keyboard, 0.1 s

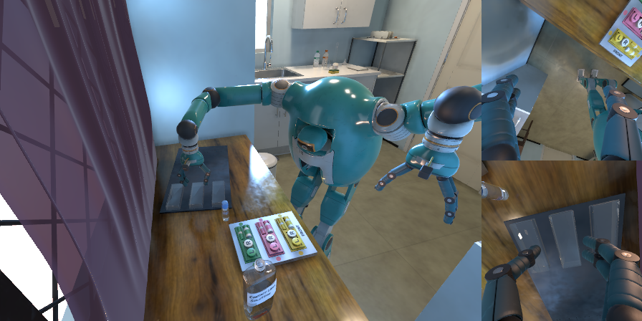R -197 577 771, 1 100 0, -100 1 8, 65, tips 0 -42 146, 12 40 147, -12 40 146. L 411 386 431, 0 100 0, -68 0 73, 126, tips 0 75 145, 12 -74 147, -12 -74 147. Base. Camera 689, -1 53 85, 100 2 0

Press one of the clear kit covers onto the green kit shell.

R> a2 f7 w1 q1
